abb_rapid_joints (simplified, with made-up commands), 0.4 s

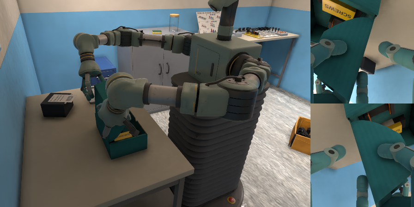R joints 95 32 -87 74 -86 84 68, 603 -88 163, 3 59 -81, -59 66 46, 51, tips 0 -34 146, 30 15 146, -29 17 146. L joints 102 38 -100 77 -74 78 65, 598 138 162, 5 -59 -81, 57 68 -46, 51, tips 0 34 147, 30 -15 146, -29 -17 147. Torso joints 273. Base. Camera 726 757 602, -38 -78 -50, -91 42 3
T_ROB_R: MoveAbsJ [94.9,32.5,-87.4,73.8,-85.6,84.3,68.2], v10, fine, tool0;
T_ROB_R: g_MoveTo 51.3;
T_ROB_R: Set_thumb [0.0,-33.8,146.5];
T_ROB_R: Set_index [29.7,15.1,146.3];
T_ROB_R: Set_middle [-29.2,17.2,146.3];
T_ROB_L: MoveAbsJ [101.7,38.4,-100.0,76.6,-74.4,77.9,65.3], v10, fine, tool0;
T_ROB_L: g_MoveTo 50.9;
T_ROB_L: Set_thumb [0.0,33.5,146.5];
T_ROB_L: Set_index [29.6,-15.1,146.2];
T_ROB_L: Set_middle [-29.0,-16.9,146.8];
Set_torso [273.2];
Set_base [0.0,0.0,0.0];

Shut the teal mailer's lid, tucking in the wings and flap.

T_ROB_R: MoveAbsJ [90.7,46.1,-86.3,107.8,-107.0,57.8,93.4], v400, fine, tool0;
T_ROB_R: g_MoveTo 52.4;
T_ROB_R: Set_index [29.1,18.7,146.7];
T_ROB_R: Set_middle [-29.2,17.3,146.2];
T_ROB_L: MoveAbsJ [103.0,51.9,-103.6,109.6,-96.7,46.4,93.4], v400, fine, tool0;
T_ROB_L: g_MoveTo 51.9;
T_ROB_L: Set_thumb [0.0,32.8,146.4];
T_ROB_L: Set_index [29.0,-19.6,147.0];
T_ROB_L: Set_middle [-29.4,-17.1,146.7];
Set_base [0.1,0.1,0.0];
